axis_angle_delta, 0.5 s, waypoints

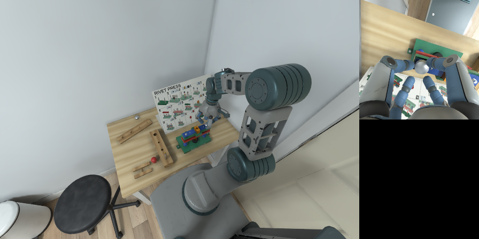R 353 -235 166, -1 0 -100, 49 87 0, 34, tips 0 -27 157, 35 0 159, 0 26 157, -27 0 157. Base. Head -28 52. Camera 5 128 794, 55 -29 -79, -47 -88 0

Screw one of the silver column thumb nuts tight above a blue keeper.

position: -2.3 1.6 -0.1; rotation: -0.67 -0.52 -0.53 0.4; gripper: 3.5; thumb: 0.0 0.1 0.0; index: -0.9 0.0 -0.1; middle: 0.0 0.2 0.1; ring: 0.0 0.0 0.0
base: 0.0 0.0 0.0
head: 0.1 0.0
